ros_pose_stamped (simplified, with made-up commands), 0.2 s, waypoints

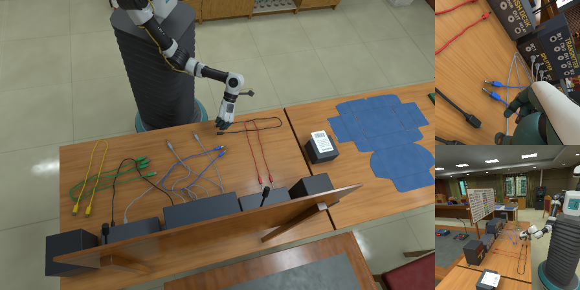R 469 -292 88, -32 -19 -93, 50 -86 0, 14, tips 15 27 124, 15 68 125, 6 43 74, -10 41 66, -21 39 60. Base. Camera 639 -968 1231, -11 44 -89, 92 39 8
pose: {position: {x: 0.4690, y: -0.2923, z: 0.0882}, orientation: {x: 0.948, y: 0.255, z: -0.185, w: 0.052}}
gripper: {position: 0.0139}
thumb: {thumb_x: 0.0146, thumb_y: 0.0266, thumb_z: 0.1244}
index: {index_x: 0.0150, index_y: 0.0678, index_z: 0.1255}
middle: {middle_x: 0.0062, middle_y: 0.0432, middle_z: 0.0742}
ring: {ring_x: -0.0096, ring_y: 0.0405, ring_z: 0.0658}
little: {little_x: -0.0209, little_y: 0.0386, little_z: 0.0596}
base: {forward: 0.0000, left: 0.0000, turn_left: 0.000}

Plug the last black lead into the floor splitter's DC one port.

pose: {position: {x: 0.4724, y: -0.2966, z: 0.0850}, orientation: {x: 0.947, y: 0.256, z: -0.186, w: 0.050}}
gripper: {position: 0.0150}
thumb: {thumb_x: 0.0151, thumb_y: 0.0266, thumb_z: 0.1235}
index: {index_x: 0.0151, index_y: 0.0673, index_z: 0.1260}
middle: {middle_x: 0.0062, middle_y: 0.0433, middle_z: 0.0745}
ring: {ring_x: -0.0097, ring_y: 0.0402, ring_z: 0.0654}
little: {little_x: -0.0206, little_y: 0.0385, little_z: 0.0596}
base: {forward: 0.0007, left: -0.0010, turn_left: 0.001}
